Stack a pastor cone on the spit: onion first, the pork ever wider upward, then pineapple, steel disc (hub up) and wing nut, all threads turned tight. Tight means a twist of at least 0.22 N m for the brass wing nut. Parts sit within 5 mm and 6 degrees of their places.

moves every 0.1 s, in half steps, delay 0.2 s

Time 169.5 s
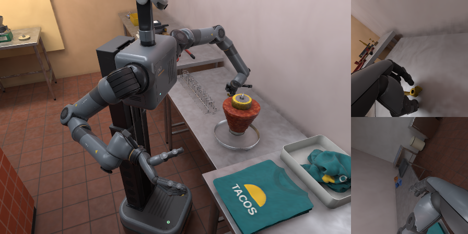C537 R502644373600491502506542409096t517487622i529606623m506607625r482607621e391655455 L594740625487599509503510401018t516477623i526429625m506456575r487460567e553621596

hold
Lt501497500i500505500
Lt501496500
hold
Li500505500
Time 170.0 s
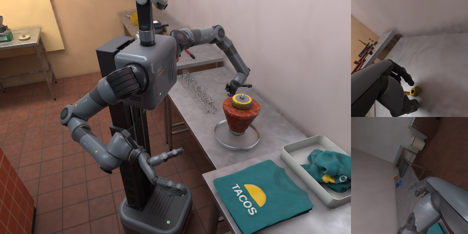C537 R502644373600491502506542409096t517487622i529606623m506607625r482607621e391655455 L594740625488599509503509400016t516476623i526431625m506456575r487460567e553621596

Lt501496500i499505500
hold
Lt501496500i499505500
Lt501495500i499505500
Li499505500
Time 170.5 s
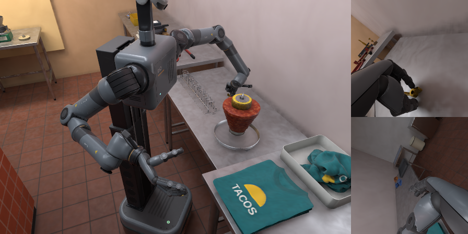C537 R502644373600491502506542409096t517487622i529606623m506607625r482607621e391655455 L594740625488599508503509400011t515475623i525438625m506456575r487460567e553621596

R504498504 L497510506t501495500i499506500
Lt501494500i499506500
R502498504 Lt502498500i500502499
Lt502493498i499507497m500500499r500500499
Lt503487496i499512494m500500497r500500497
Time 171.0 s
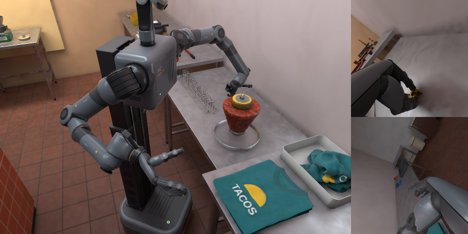C537 R502644373600491502506542409096t517487622i529606623m506607625r482607621e391655455 L594739625488599508503509400006t515473624i524443626m506456575r487460567e553621596

Lt503482495i499515493
Li499514494m500500497r500500497
L496498504m500500497r500500497
L496480504m500500497r500500497
L500460502t504486497i499512495m500500497r500500497
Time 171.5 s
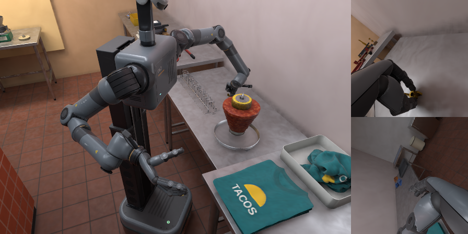C537 R502644373600491502506542409096t517487622i529606623m506607625r482607621e391655455 L594740625488599509503509400005t514472623i524445624m506456571r487460563e553621596

L500446500t504491498i499508497m500500497r500500497
L500432498t504493499i499506498m500500497
L500416498m500500497r500499498
L499404494500494500500t503492498i499508497m500500497r500499498
L499400486500484500500t502490498i499510497
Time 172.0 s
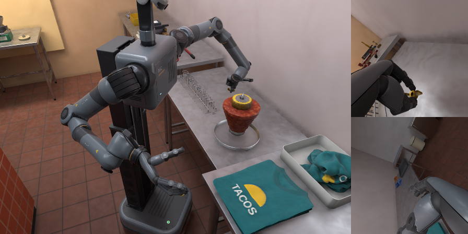C537 R502644374600491502506542409096t517487622i529606623m506607625r482607621e391655455 L594726625487599509503510401005t515472623i524443625m506456567r487460559e550611600

R498500500 L497408472500472502500t502488497i499511496m500499498r500499499
L498426458500458502500t502487497i499513495r500499499
L497444448500450502500t503486496i499514494
L499454446500448500500t504484495i499516493r500499499
L497458446498446500500e519494484
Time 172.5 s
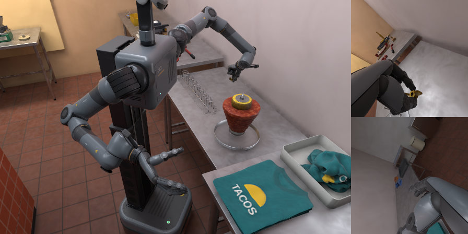C537 R502644374600491502506542409096t517487622i529606623m506607625r482607621e391655455 L593702619486599506527510404005t515471623i524444625m506455564r487458557e542600605

L495458446498446502500t504484496
L495458446500448502500
L495460448500448500500
L495460448500446500500
L495458448500448500500
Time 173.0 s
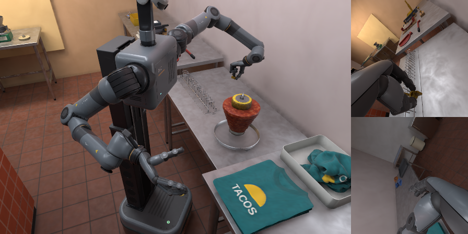C537 R502644374600491502506542409096t517487622i529606623m506607625r482607621e391655455 L592691604484599498569510429005t514471623i524444625m506455563r486457556e545598602

L495458448498448500500
L495458448498448500500
L493460448500448502500
L493460448500448502500
L495458448498448500500
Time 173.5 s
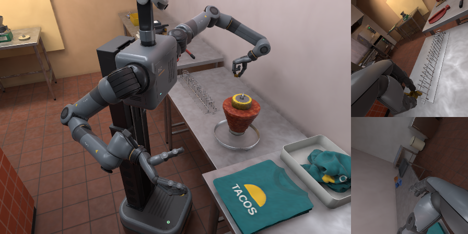C537 R502644374600491502506542409096t517487622i529606623m506607625r482607621e391655455 L590679589487599491595509471005t514471623i524444625m506455563r486457556e545597602

L495458448498448500500
L493458448500448500500
L493458448500448500500
L495458446498448498500t506484496
L494460442498448498500
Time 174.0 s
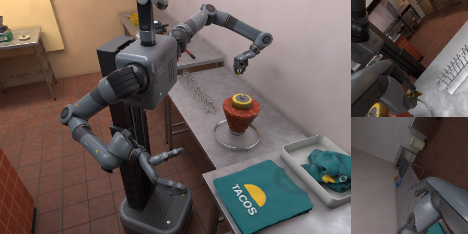C537 R502644374600491502506542409096t517487622i529606623m506607625r482607621e391655455 L589668575493599487598510519005t514471623i524444625m506455563r486457556e541595605

L491464435500450500500
L493472426500456500500
L492482422498464500500
L494490420498472500500
L494498420500478498500
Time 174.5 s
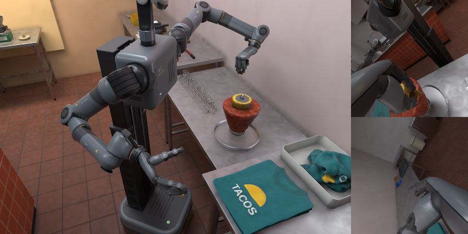C537 R502644374600491502506541409096t517487622i529606623m506607625r482607621e391655455 L587658557500599485580510559005t515471623i524444625m506455563r486457556e534593609

L494504422500484498500
L494506422498486498500
L494506422498486500500e521496486
L494506424500488500500e523492484
L494506424500488498500
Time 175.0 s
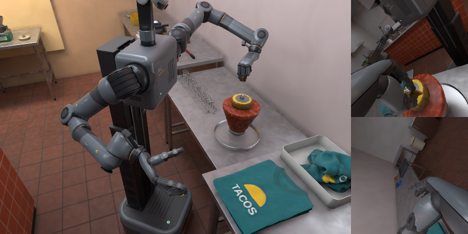C537 R502644374600491502506542409096t517487622i529606623m506607625r482607621e391655455 L586658536502599485568510573005t515471623i524444625m506455563r486457556e536593608

L495506432498490498500
L497504448498492498500
L497502466500494500500t504486496i499513495
Lt503488497i499511496
Lt503493498i499506497
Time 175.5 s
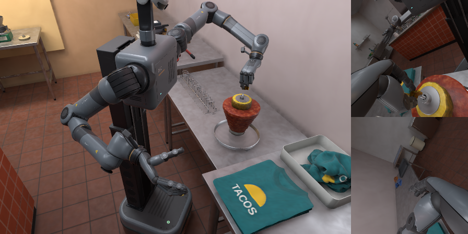C537 R502644373600491502506542409096t517487622i529606623m506607625r482607621e391655455 L584660518504599485560509579005t515471623i524444625m506455563r486457556e542592603

hold
Li499507497
L498504500m500500501r500500501
L496512502498500498500
L494518505
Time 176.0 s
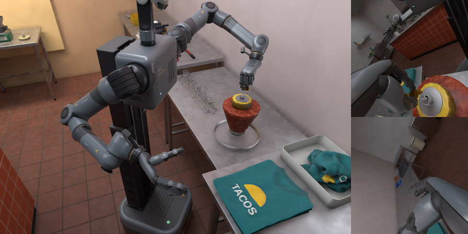C537 R502644374600491502506542409096t517487622i529606623m506607625r482607621e391655455 L584660518504599485560510579006t516472623i524443625m506455563r486457556e543592602

L494518505500500498500
L496516502
L498516502
L500516500
L502514500
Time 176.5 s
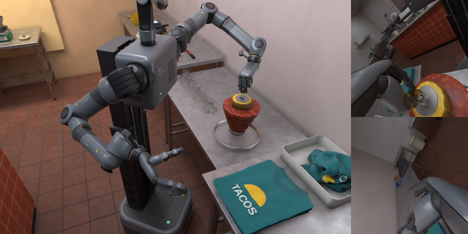C537 R502644374600491502506541409096t517487622i529606623m506607625r482607621e391655455 L583664518506599484560509580006t516472623i524443625m506455564r486457557e542593603

L500514500
L500512500
L500510500
hold
Lt501492498i499509497
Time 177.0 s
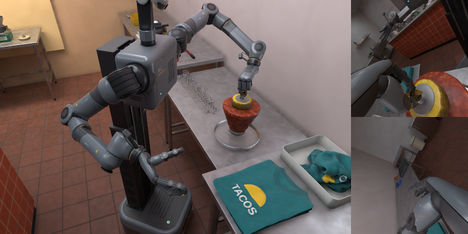C537 R502644374600491502506542409096t517487622i529606623m506607625r482607621e391655455 L583668518505599484560509579006t516472623i524443625m506455564r486457557e543594603

Lt500493499i499508498
Lt501493499
L500500500500504500500t501497500i500504499
L500500500500512500500t501500500i500500499
L500500500500514500500t501501500i500499500
L500498500t500501499i500498499
L504492498504502500500t500502500i500498500
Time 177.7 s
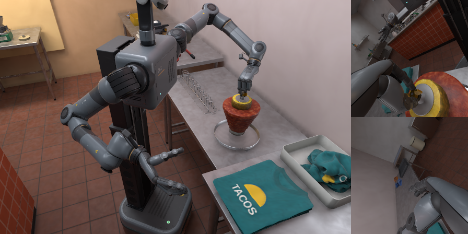C537 R502644374600491502506542409096t517487622i529606623m506607625r482607621e391655455 L583668518505599484563509577007t516472624i524442625m506455564r486457557e544594602

L509488491508500499500t500503500i500497500
L510490481510500497500t500508500i501488500m500501504r500501503
L507496469512500497500t501513500i502483500m500501507r500502506
L496500462514498497500t501516500i502481500m500501507r500502507
L482502458512500497500t500510500i501488500m500500506r500501506
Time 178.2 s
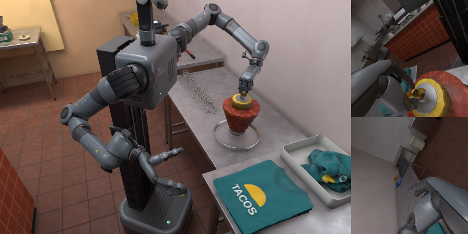C537 R502644374600491502506541409096t517487622i529606623m506607625r482607621e391655455 L585666517505599489566505575013t516476623i525437625m506455565r486457558e547594599

L468502463512500497500t500504500m500500504r500501504
L459502476512500497500
L455502490512500497500t500498500
L456502506512500499500t501496500m500500501
L464502520512500499500t502495500
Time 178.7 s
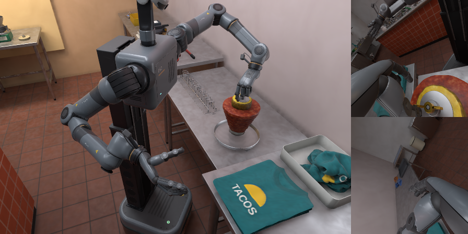C537 R502644374600491502506542409096t517487622i529606623m506607625r482607621e391655455 L579667508508600501565494575037t516492623i527419625m506456574r487460566e552592594

L477504532512498499500
L494504539510498499500t503497501e481488516
L512502541t503500501
L527500533
L538502520500500500500t502504500
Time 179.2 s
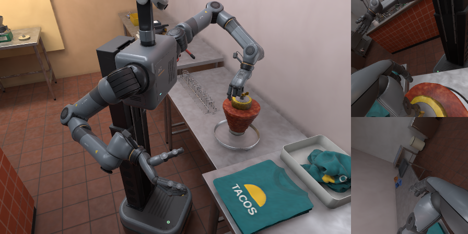C537 R502644373600491502506542409096t517487622i529606623m506607625r482607621e391655455 L572668513510599512565485575031t516485623i527419625m506456575r487460566e549590597

L541502504t501505500
L541500486t500506500
L531500473t498505500
L518500462
L502500460t497503499
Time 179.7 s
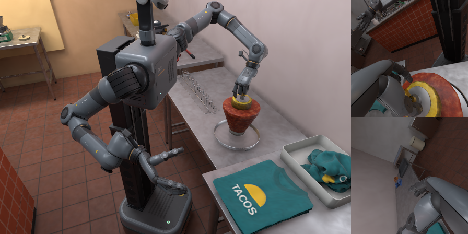C537 R502644374600491502506541409096t517487622i529606623m506607625r482607621e391655455 L581668517510599512565484574032t520487624i527419625m506456575r487460566e550591595

L488500461t497501499
L475500468t497499499
L464500479t497496500
L459498496t498495500
L459498512t500494500
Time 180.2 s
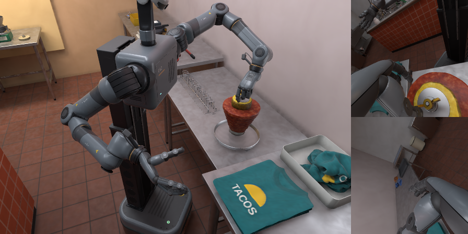C537 R502644374600491502506542409096t517487622i529606623m506607625r482607621e391655455 L581668508510599512565484574040t517494623i527419625m506456575r487460566e555591590

L467500527t502494500
L479500536t503494501
L496500541t503496501
R502500502 L512502543t504499501
L527502533
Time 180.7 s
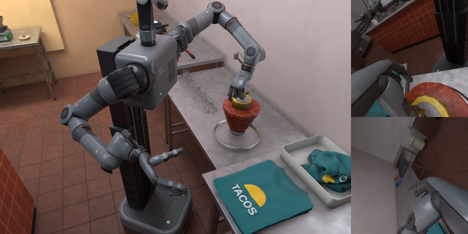C537 R502644373600491502506542409096t517487622i529606623m506607625r482607621e391655455 L572668511511599512565484574032t514487623i527419625m506456575r487460566e550590595

L538502520t503504500
L541502504t501505500
R500500500 L539500486t500506500e522496476
L531500471t498506500
R500500498 L520500462
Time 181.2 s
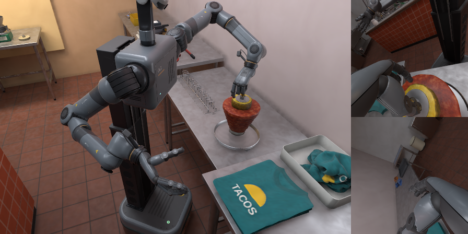C537 R502644374600491502506541409096t517487622i529606623m506607625r482607621e391655455 L579668518510599512565484574030t519485624i527419625m506456575r487460566e549591597

L504500459t497503500
L488500461t497501500
L473498469t497499500
L462498482t497497500
L459498496t498495500
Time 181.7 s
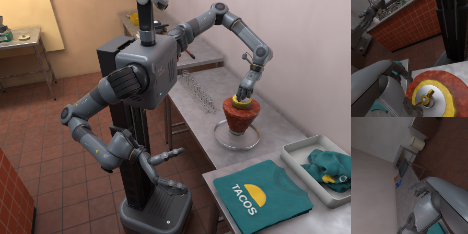C537 R502644374600491502506542409096t517487622i529606623m506607625r482607621e391655455 L583669509510599512565484574038t518493624i527419625m506456575r487460566e555591590

L461500510t500494500
L468500525t502494500
L480500538t503494500
L489500533t504496500
L496502520
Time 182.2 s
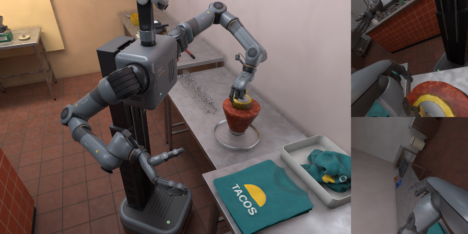C537 R502644373600491502506542409096t517487622i529606623m506607625r482607621e391655455 L573668509511599512565484574035t513489624i527419625m506456575r487460566e552590593

Lt504501500
Lt503503500
Lt502504500
L505500506t501505500
L514500519
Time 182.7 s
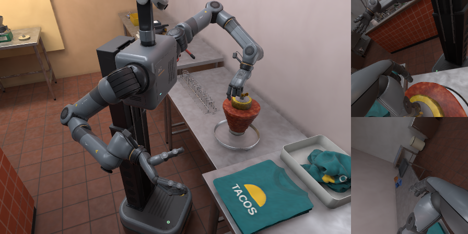C537 R502644374600491502506542409096t517487622i529606623m506607625r482607621e391655455 L572669514510599512565484574030t517484623i527419625m506456575r487460566e549590597

L527500525t500505500
L536500519t500505500
L539500504t499506500
L539500490
L532502477t498504500
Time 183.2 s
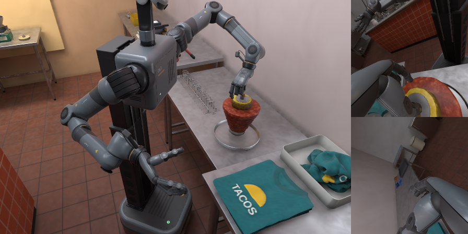C537 R502644374600491502506541409096t517487622i529606623m506607625r482607621e391655455 L577669518510599512565484574032t519487623i527419625m506456575r487460566e548591597

L521502466t497503500e525496469
L506500461t497501500
L492498461t497499500
L479498466t498497500
L468500477t498496500
